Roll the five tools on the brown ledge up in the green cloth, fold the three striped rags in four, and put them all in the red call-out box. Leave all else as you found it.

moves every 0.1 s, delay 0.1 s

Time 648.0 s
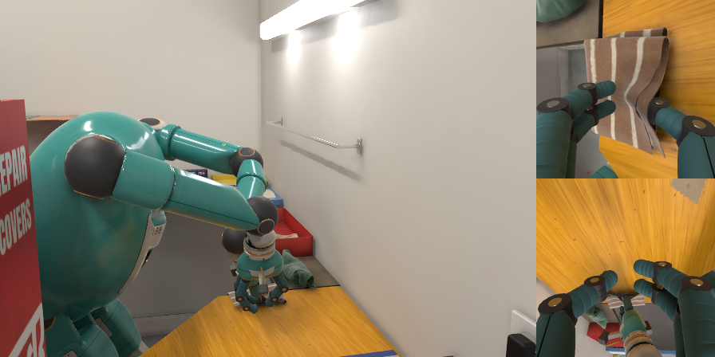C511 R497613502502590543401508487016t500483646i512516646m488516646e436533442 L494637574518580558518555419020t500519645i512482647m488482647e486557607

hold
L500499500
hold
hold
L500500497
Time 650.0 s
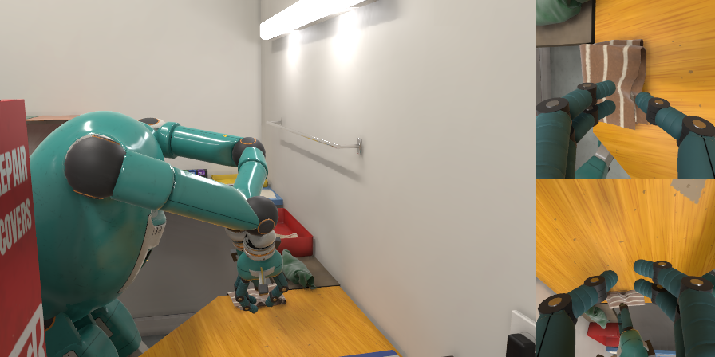C511 R497613502502590543401508487016t500483646i512516646m488516646e436533442 L495626566520587546520542412020t500519645i512482647m488482647e487550608

L499494503496499500500
L499494503495499499500
L499495503495500499500
L499495504496500499500e504492511
L499496505496500499500
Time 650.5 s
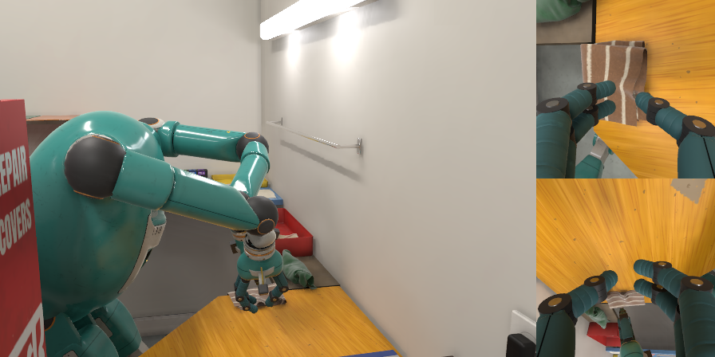C511 R497613502502590543401508487016t500483646i512516646m488516646e436533442 L494623567521590538521534408020t500519645i512482647m488482647e490548614

L498497506496500500500
L499497507496500500500
L499498507496500499500
L499499505497500499500
L499500504498500500500
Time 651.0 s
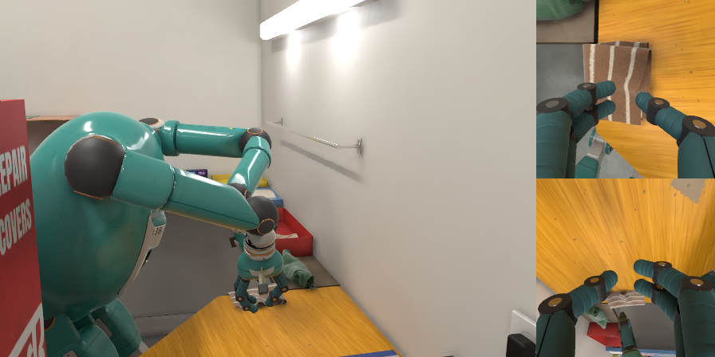C511 R497613502502590543401508487016t500483646i512516646m488516646e436533442 L494622571523592531521527406020t500519645i512482647m488482647e492545621

hold
hold
hold
L500499503497500500500t500509500i500492500m500492499
L499498506494500499500t500515500i500485500m500485499
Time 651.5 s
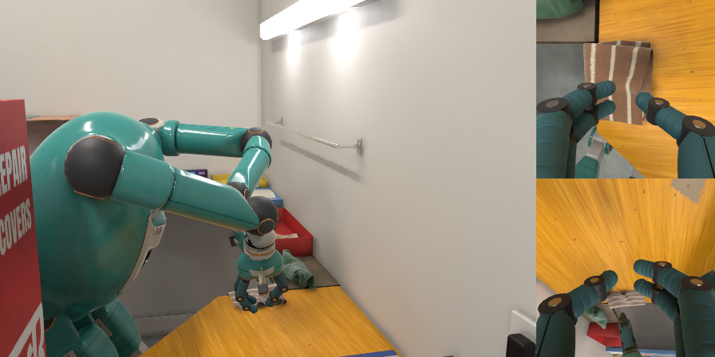C511 R497613502502590543401508487016t500483646i512516646m488516646e436533442 L493622571522593530521526406020t500519645i512482647m488482647e492545623

L498497509492500498500m500486500
L497497511489500498500
L497497514487500498500
L497498515485500498500
L497498515485499498500
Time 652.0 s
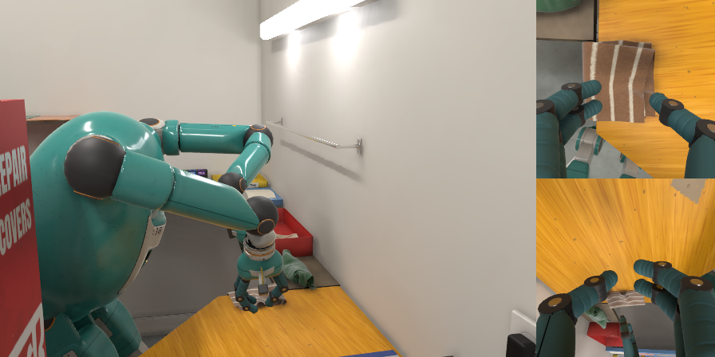C511 R497613502502590543401508487016t500483646i512516646m488516646e436533442 L492620577526596511521505402050t500534645i512467647m488467647e493544638

L497498516485499498500
L497498516485500498500
L496499516484500497500
L496500516484500497500
L497501516485500498500
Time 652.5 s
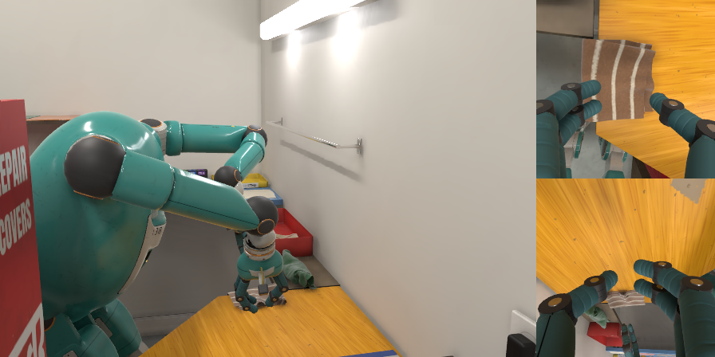C511 R497613502502590543401508487016t500483646i512516646m488516646e436533442 L491619585531594483521475405050t500534645i512467647m488467647e488546663

L497501516485500498500e477505544
L497500516485500497500
L496501517485499497500
L496502517484499497500
L496504519484499496500
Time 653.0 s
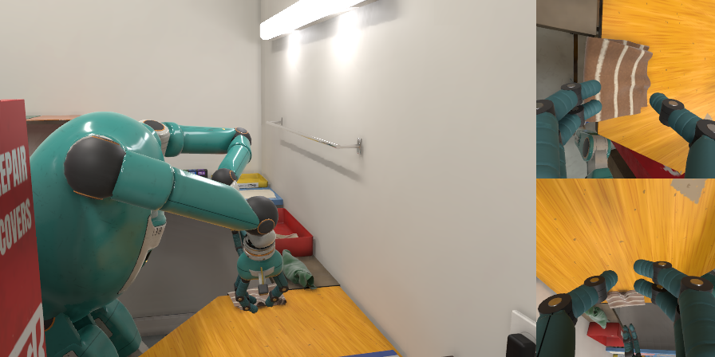C511 R497613502502590543401508487016t500483646i512516646m488516646e436533442 L489620593535583457520449416050t500534645i512467647m488467647e475550687

L496506520485498496500
L496508519486498497500e456513532
L496509518487499497500e453518528
L496510517488499497500e451523524
L496510515489499497500e452527518
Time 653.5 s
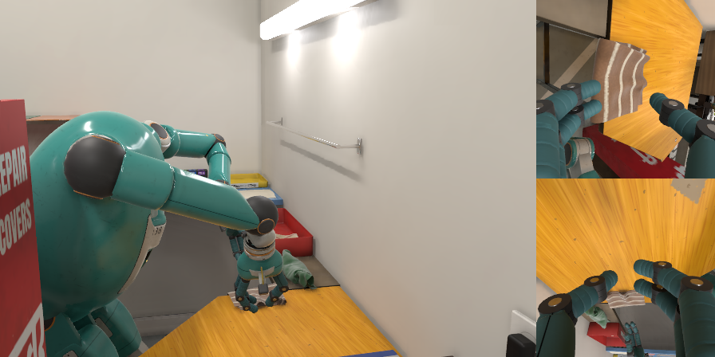C511 R497613502502590543401508487016t500483646i512516646m488516646e436533442 L487623603541567438517428433050t500534645i512467647m488467647e452557706

L497510514490498497500e455526513
L497512513490498497500e457524509
L497515514488498496500e454526506
L497517514485498496500e454528502
L497519511485498496500
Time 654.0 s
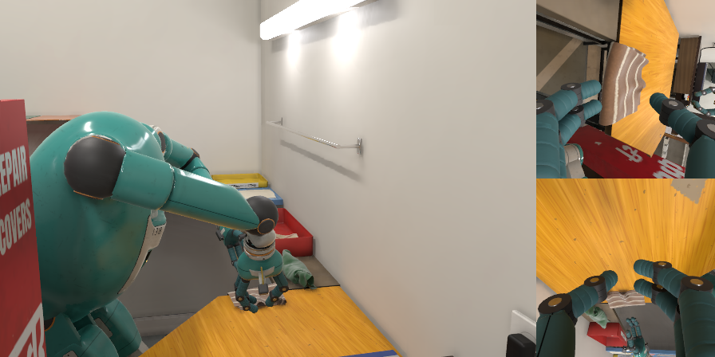C511 R497613502502590543401508487016t500483646i512516646m488516646e436533442 L485629610546550427514415450050t500534645i512467647m488467647e427570713

L499519506485498496500
L499522502485498497500
L500523499485499497500e491527488
L500523496486499497500e501523487
L501521495488499498500
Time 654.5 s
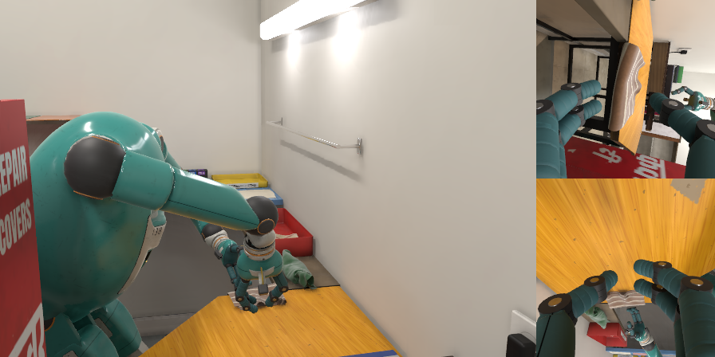C511 R497613502502590543401508487016t500483646i512516646m488516646e436533442 L485640612550525417509403476050t500534645i512467647m488467647e414585709

L501517495491500499500
L500511496495500499500
L500505498498500499500
hold
hold
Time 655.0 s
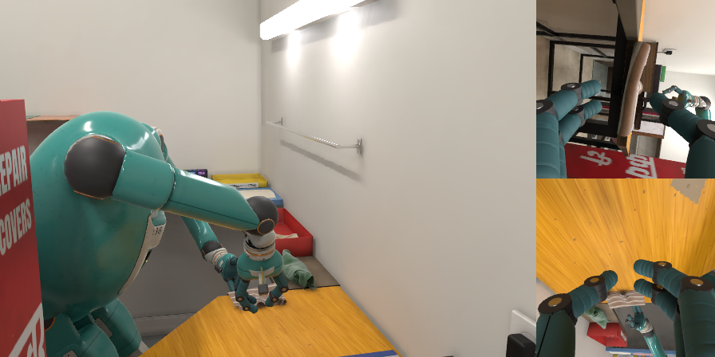C511 R497613502502590543401508487016t500483646i512516646m488516646e436533442 L485646610551514415507401488050t500534645i512467647m488467647e416593704

L501498499501500501500e505496503
L501496497503500501500e506494504
L502495495505500501500e504494503
L502495493506500501500e503495502
L503495490507500501500
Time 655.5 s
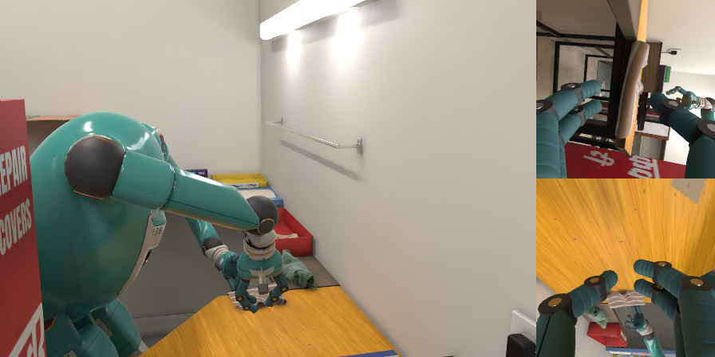C511 R497613502502590543401508487016t500483646i512516646m488516646e436533442 L486645608551519416508402483050t500534645i512467647m488467647e418591705

L503495487508501502500
L503496486509501502500
L504497485509500502500
L505499483508500502500
L505500481508500501500e497520486
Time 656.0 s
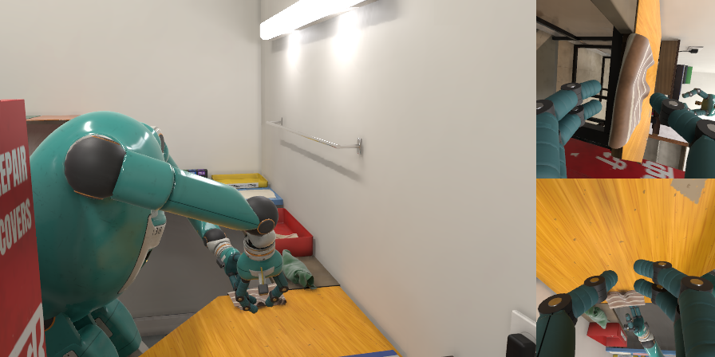C511 R497613502502590543401508487016t500483646i512516646m488516646e436533442 L487643601549533420511406468050t500534645i512467647m488467647e419592704

L506500480508500501500e493525481
L505501481507500502500e494524480
L505501484505501501500e499518483
L504502489504500500500e501513488
L502501495e501506494
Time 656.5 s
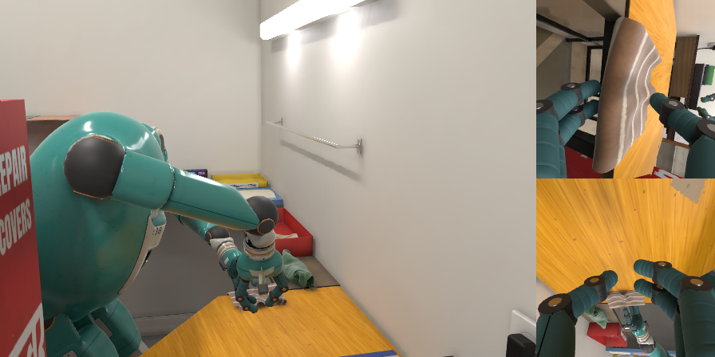C511 R497613502502590543401508487016t500483646i512516646m488516646e436533442 L490644592548544424513411456050t500534645i512467647m488467647e417603695

Le500502498
hold
hold
L500501499
L500502500
L500503500
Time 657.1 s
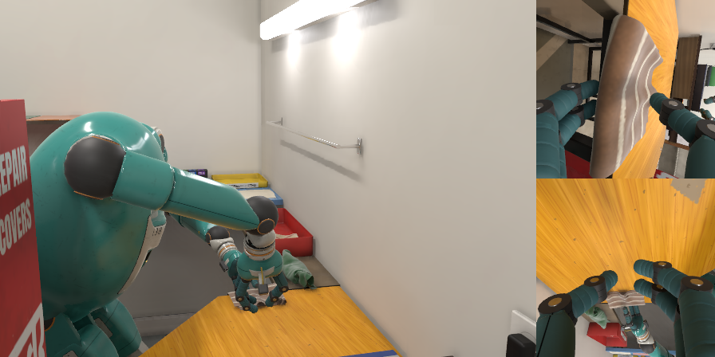C511 R497613502502590543401508487016t500483646i512516646m488516646e436533442 L491644591549545425513411456050t500534645i512467647m488467647e417605693

L500503500
L500502500
L500502500
L500503500
L500503500
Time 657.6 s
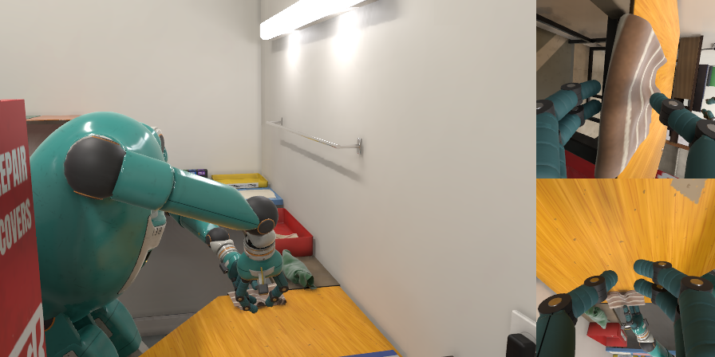C511 R497613502502590543401508487016t500483646i512516646m488516646e436533442 L491646591549545425513411456050t500534645i512467647m488467647e417605693

L500503500
L500503500
L500503500
L500503500
L500503500
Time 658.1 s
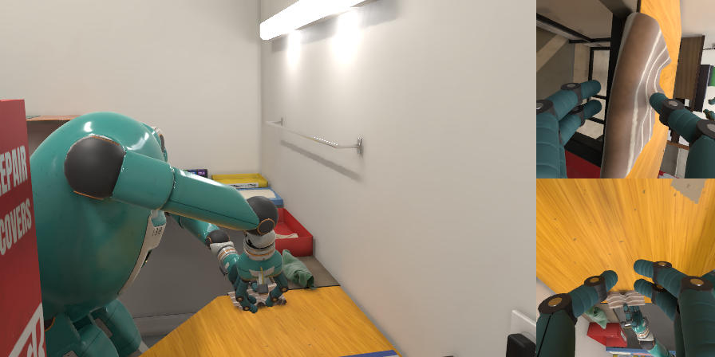C511 R497613502502590543401508487016t500483646i512516646m488516646e436533442 L491647591549545425513411456050t500534645i512467647m488467647e418606693

L500503500
L500502500
L500502500500501501500
L500503500
L500503500500500500500
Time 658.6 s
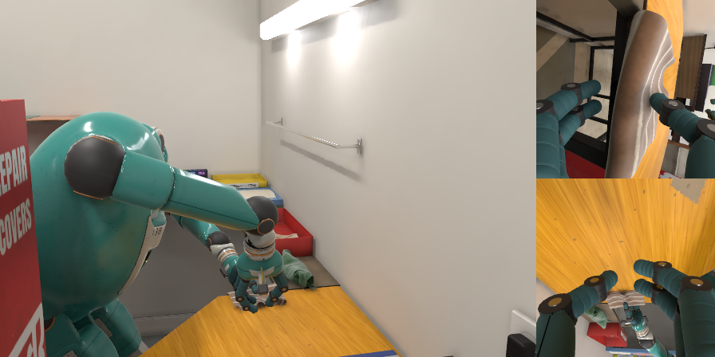C511 R497613502502590543401508487016t500483646i512516646m488516646e436533442 L491649591548545425513411455050t500534645i512467647m488467647e418605693

L500503500
L500503500
L500503500
L500500500
hold
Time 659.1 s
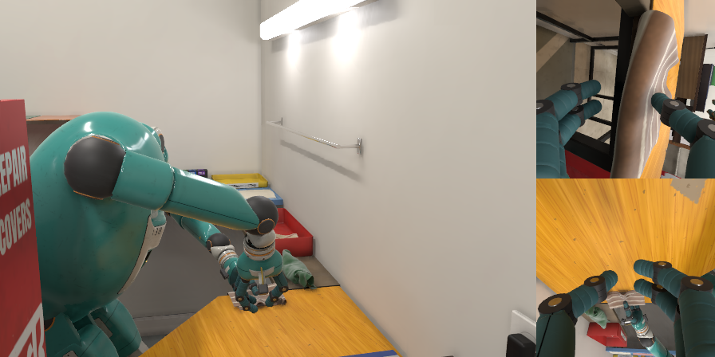C511 R497613502502590543401508487016t500483646i512516646m488516646e436533442 L491650591548545425513411456051t500535645i512467647m488467647e419606692

hold
L500500500t500498500
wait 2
L500501501
L499501503
L499501503t500498500
L499501503
L500501503
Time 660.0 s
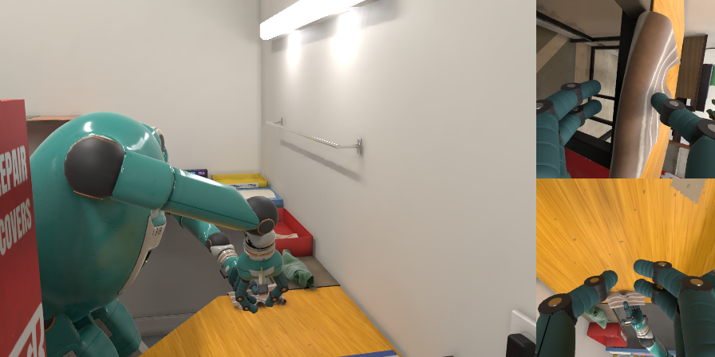C511 R497613502502590543401508487016t500483646i512516646m488516646e436533442 L490650592548545425513411456051t500535646i512467647m488467647e418605693

L499501503t500497500
L499501504
L499500504t500496500
L500500503
L500501503
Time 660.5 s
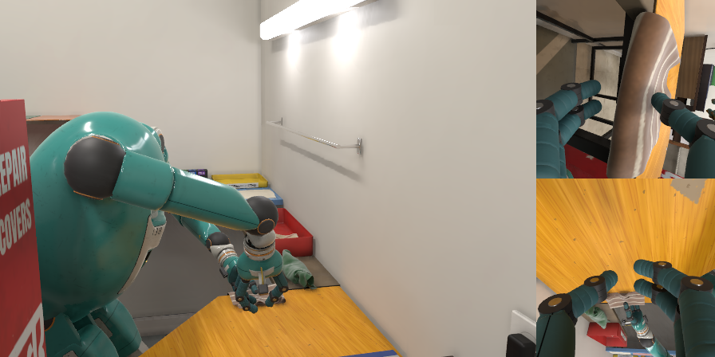C511 R497613502502590543401508487016t500483646i512516646m488516646e436533442 L490650593548545425513411456051t500535646i512467647m488467647e418604695

L499501503
L499501503t500496499
hold
L500501501
Lt500496499
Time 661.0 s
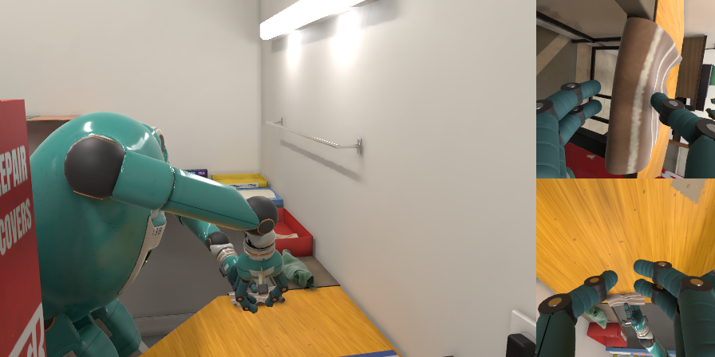C511 R497613502502590543401508487016t500483646i512516646m488516646e436533442 L490650595548545425513411456051t500535646i512467647m488467647e418603696

hold
Lt500495499
L500498501499500500500
L500496501
L500497500
Lt500498500
Lt500500501
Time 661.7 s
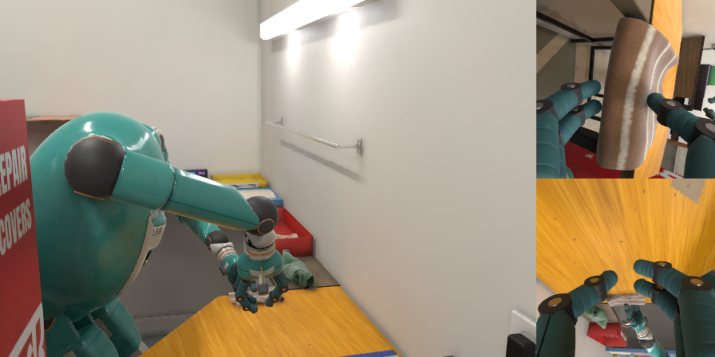C511 R497613502502590543401508487016t500483646i512516646m488516646e436533442 L490649595548544424513411457047t500531645i512467647m488467647e418602696

Lt500501500
hold
L500499500499500499500t500495500i500508500m500508500
L500497500498499499500t500490500i500512500m500512500
L500497500t500496500i500504500m500504500
L500497500498500500500t500493499i500505499m500505499
L500497500498500500500t500486496i500510497m500510497
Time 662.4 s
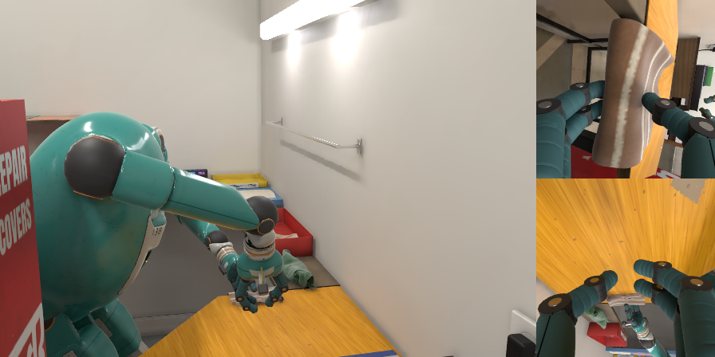C511 R497613502502590543401508487016t500483646i512516646m488516646e436533442 L490647595549542424512410459034t500526645i512475647m488475647e417602696

L501497500498500499500t500482494i500514496m500514496
L500497500497500499500t500485495i500512497m500512497
L500499501
L500499501498500500500t500497500i500502500m500502500
L500499500498500500500t500501502i500499501m500500501
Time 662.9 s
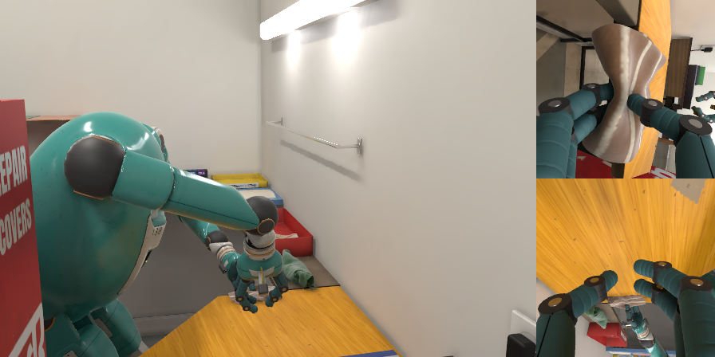C511 R497613502502590543401508487016t500483646i512516646m488516646e436533442 L490646595549538422511408463005t500509641i512488643m488488644e418601697

L500498500498500500500t500503503i500498502m500499502
L500498500498500500500t500503502i500498502m500499501
L500498501497500499500t500503502m500499501
Li500499501
L500499500498500500500m500499501
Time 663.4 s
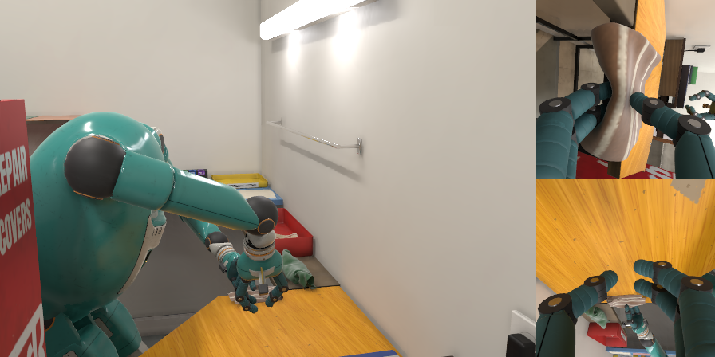C511 R497613502502590543401508487016t500483646i512516646m488516646e436533442 L490645595550534420511406467011t500513644i512485646m488486646e419599698

L500499500498500500500
L500500501498500499500
L500500501497500499500
Lt500501500
Lt500505501i500497500m500497500
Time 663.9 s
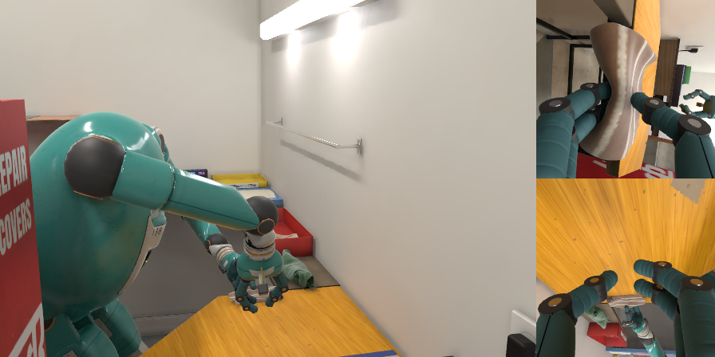C511 R497613502502590543401508487016t500483646i512516646m488516646e436533442 L490644595550530419510405471012t500514645i512485646m488485646e420598699

Lt500508501i500495500m500495500
hold
hold
Lt500501500
Lt500495500i500504500m500504500
L500499501
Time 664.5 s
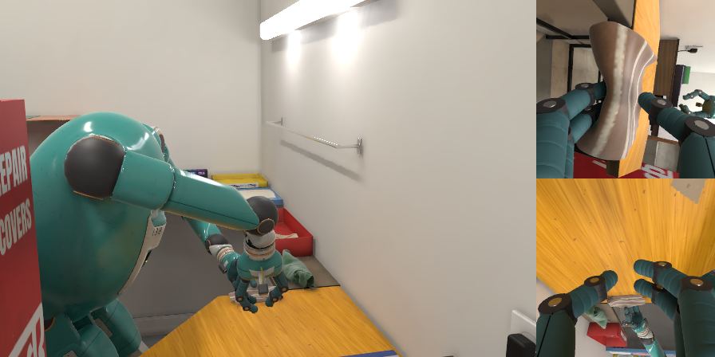C511 R497613502502590543401508487016t500483646i512516646m488516646e436533442 L490644595550530419510405471025t500522646i512480646m488480646e421598699

L500498501t500495500m500505500
L500498501t500495500i500504500m500505500
L500498501t500495500i500504500m500505500
L500498501t500495500i500504500m500505500
L500498501t500495500i500504500m500505500
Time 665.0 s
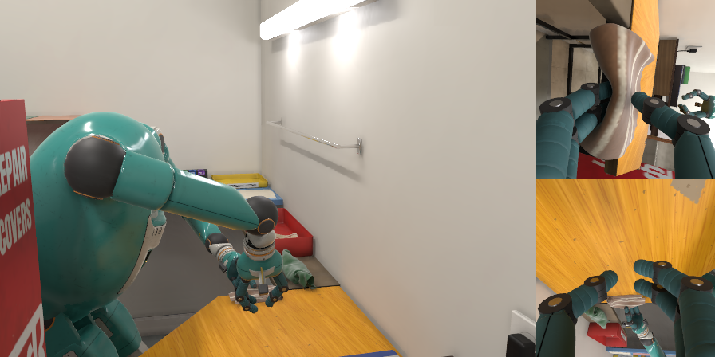C511 R497613502502590543401508487016t500483646i512516646m488516646e436533442 L490643596550530419510405471011t500514646i512486646m488486647e420598700

L499498501t500495500i500504500m500505500
L499498501t500494500i500504500m500505500
L500499501t500494499i500505500m500506499
Lt500497499i500506500m500507499
Lm500508499
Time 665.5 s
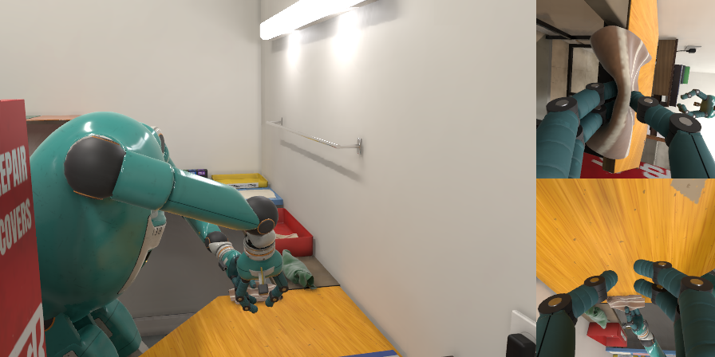C511 R497613502502590543401508487016t500483646i512516646m488516646e436533442 L489643596550530419510405471003t500510647i512489647m488490648e420597700

Li500508499m500503499
Li500508498m500502498
Lt500496498i500508498
Lt500491496i500506497m500509497
Lt500484493i500510495m500514495
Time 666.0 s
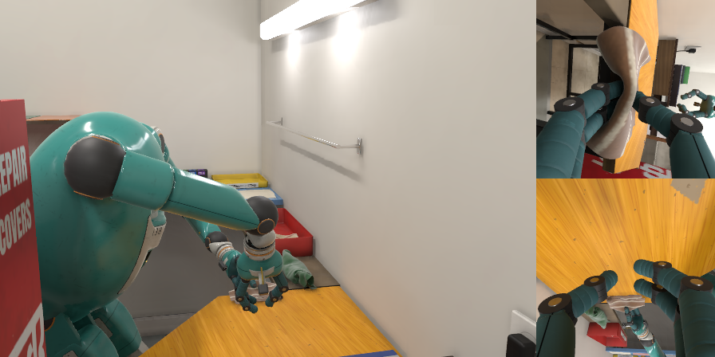C511 R497613502502590543401508487016t500483646i512516646m488516646e436533442 L489643596550530419510405471003t500512647i512493648m488490648e420597700

Lt500478489i500515492m500518492
Lm500517492
Lm500517492
hold
L500499500
L500496500
L500492501501500500500
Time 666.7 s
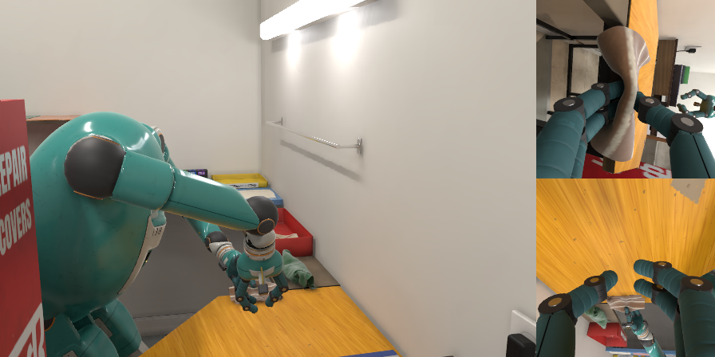C511 R497613502502590543401508487016t500483646i512516646m488516646e436533442 L489642596550530419510405471001t500511647i512493647m488492648e420597700

L500488501
L500484500502500501500
L500482500503500501500
L500479499503500500500
L501479497503500500500
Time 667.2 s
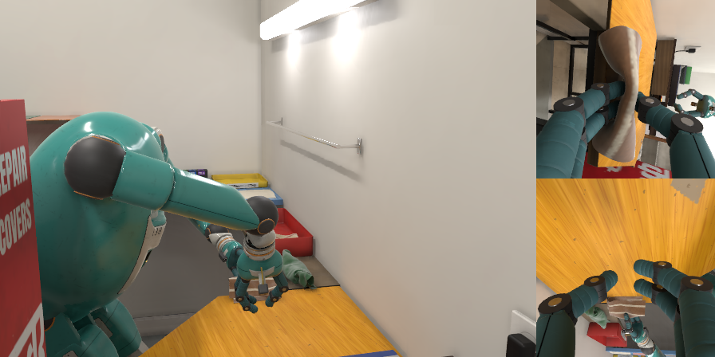C511 R497613502502590543401508487016t500483646i512516646m488516646e436533442 L489635597550533420511406468001t500511647i512493647m488492648e417596701

L503479495504500501500
L503479495504500501500
L503479495504500501500e508501498
L504480495504500501500e512500498
L504480496504500500500e512500497
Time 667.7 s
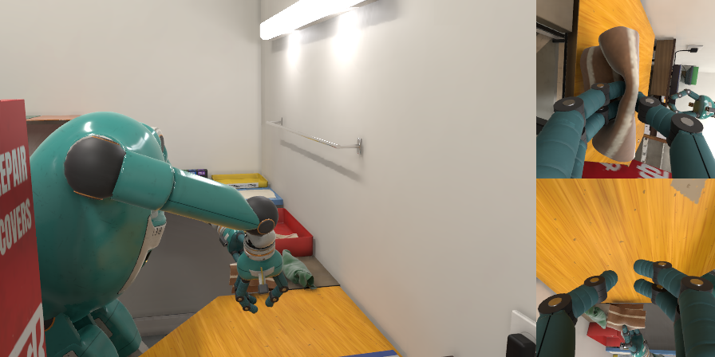C511 R497613502502590543401508487016t500483646i512516646m488516646e436533442 L490624594549540423512409461001t500511647i512493647m488492648e417598700

L504479497504501501500e512499498
L504479497504501501500e515498498
L504479497504500501500e517497499
L504480498504500500500
L504481499503500500500
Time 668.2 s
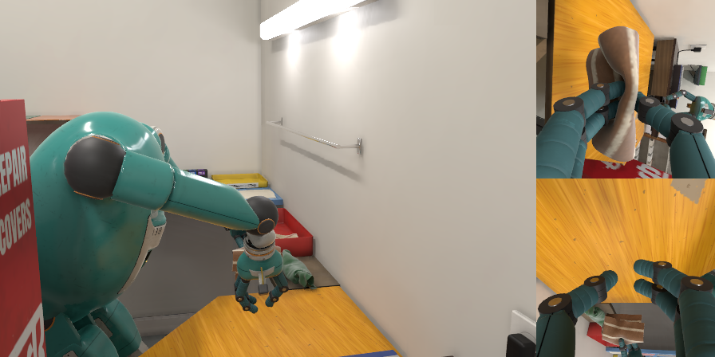C511 R497613502502590543401508487016t500483646i512516646m488516646e436533442 L493613593548546426513412454001t500511647i512493647m488492648e425597699

L504483499503500501500
L503487499
L502491500502500500500
L501495500
hold
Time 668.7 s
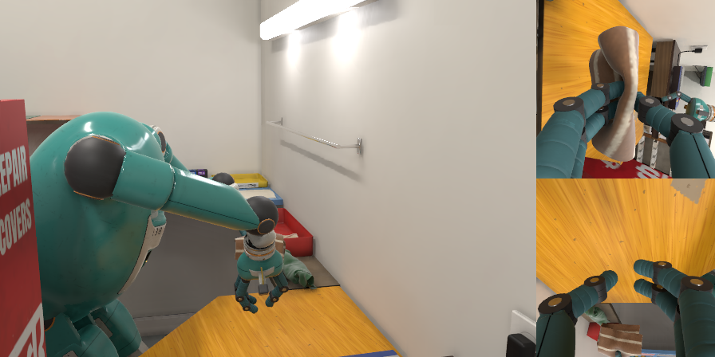C511 R497613502502590543401508487016t500483646i512516646m488516646e436533442 L494605592548550428514415450001t500511647i512493647m488492648e432595698

hold
hold
hold
hold
hold
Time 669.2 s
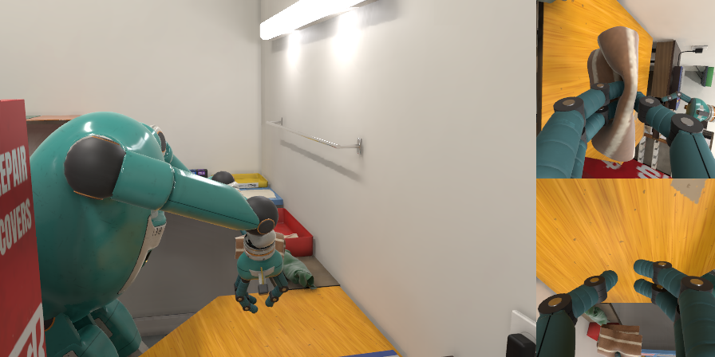C511 R497613502502590543401508487016t500483646i512516646m488516646e436533442 L494604592548550428513415449001t500511647i512493647m488492648e433595698

hold
hold
hold
hold
hold
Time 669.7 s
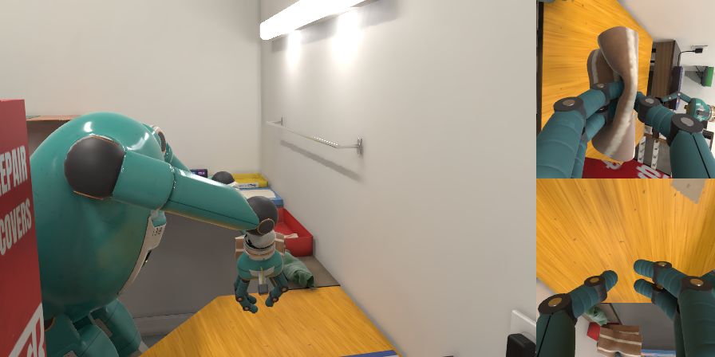C511 R497613502502590543401508487016t500483646i512516646m488516646e436533442 L494605592548550428513415449001t500511647i512493647m488492648e433595698

hold
hold
hold
hold
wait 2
B500502504
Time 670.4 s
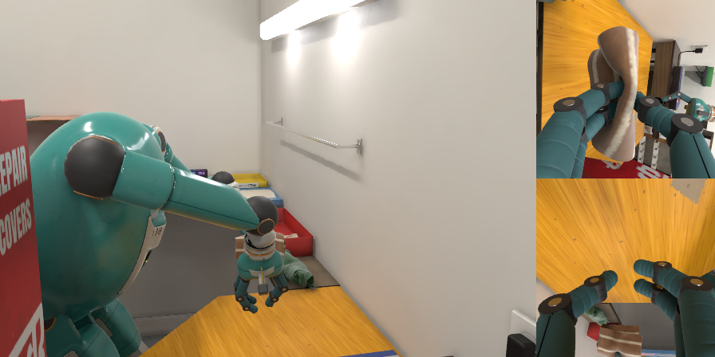C511 R497613502502590543401508487016t500483646i512516646m488516646e436533442 L494605592548550428513415449001t500511647i512493647m488492648e433595698

B500508513
B499516525
B499523536
B499528545
B498531550
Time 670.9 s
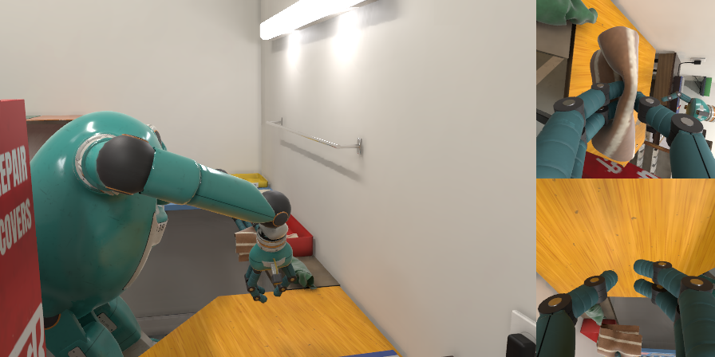C511 R502613519498590543403508478016t500483646i512516646m488516646e445533451 L492605609554550433518415451001t500511647i512493647m488492648e424595707

B498531552
B498530549
B498527544
B499521535
B499514525
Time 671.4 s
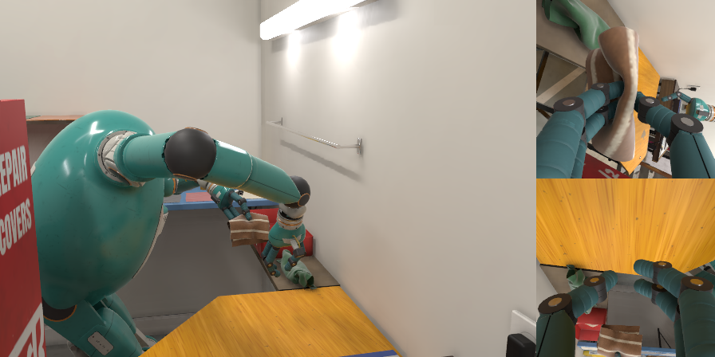C511 R509613556490590542408508461016t500483646i512516646m488516646e466533479 L483605642566550444526415455001t500511647i512493647m488492648e398595726

B500507512
hold
hold
hold
hold
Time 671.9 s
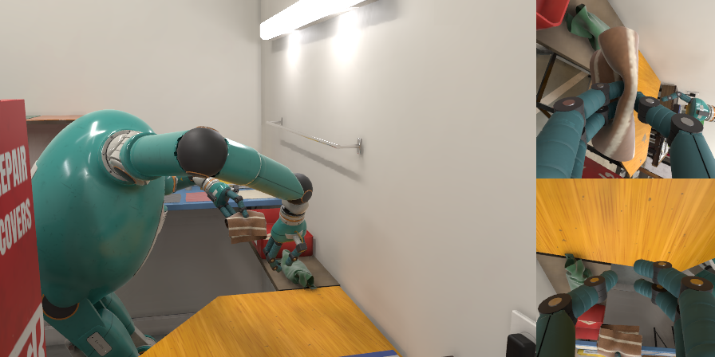C511 R510613562489590541410508458016t500483646i512516646m488516646e470533487 L481605647567550446528415456001t500511647i512493647m488492648e391595730

hold
hold
hold
hold
hold
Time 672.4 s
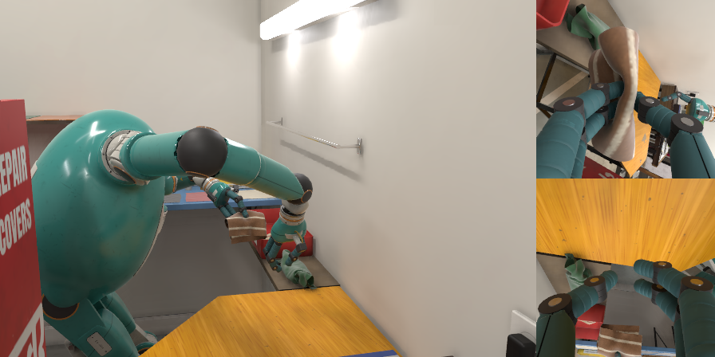C511 R510613562489590541410508458016t500483646i512516646m488516646e470533486 L481605648567550446528415456001t500511647i512493647m488492648e391595730

hold
hold
hold
hold
hold
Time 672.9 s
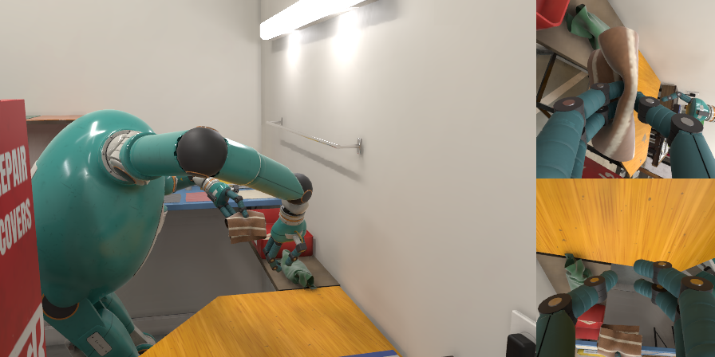C511 R510613562489590541410508458016t500483646i512516646m488516646e470533487 L481605648567550446528415456001t500511647i512493647m488492648e391595730

hold
hold
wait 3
L502498504500501500500
L506496509501502500500
L510494514501503500500
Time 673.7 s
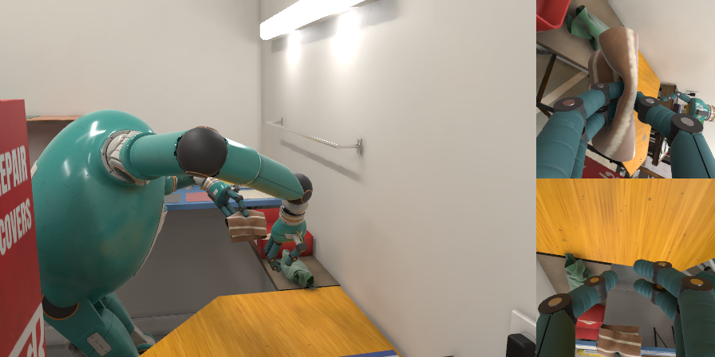C511 R510613562489590541410508458016t500483646i512516646m488516646e470533487 L482604649567550445527415455001t500511647i512493647m488492648e391594731

L512493517501504501500
L514491520501504501500
L516491522501505501500
L518493522502505501500
L519494522502505501500
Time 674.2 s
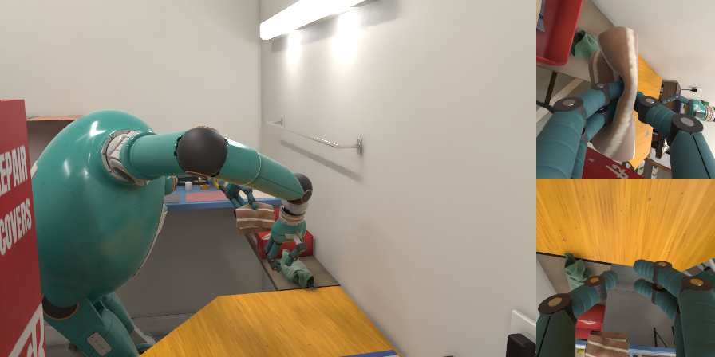C511 R510613562489590541410508458016t500483646i512516646m488516646e470533487 L489600659562553441525417451001t500511647i512493647m488492648e395581738

L520496521502505501500
L520498521502504500500
L521499519502504500500
L523500519503505501500
L523500519504505501500
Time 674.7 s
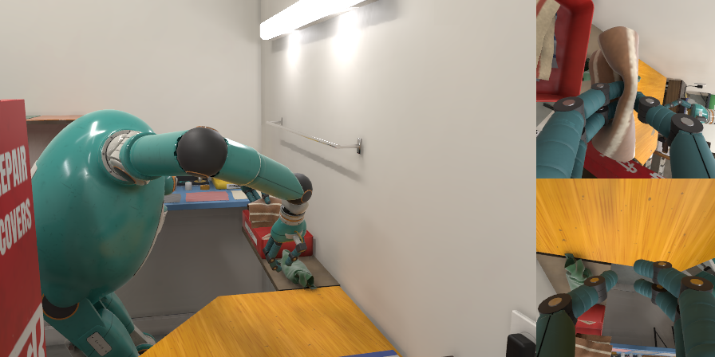C511 R510613562489590541410508458016t500483646i512516646m488516646e470533487 L500598670556556438521419446001t500511647i512493647m488492648e401574740

L523500518504504501500
L522500516504504501500
L521502515504504501500
L518508512505504501500
L514513510505503501500
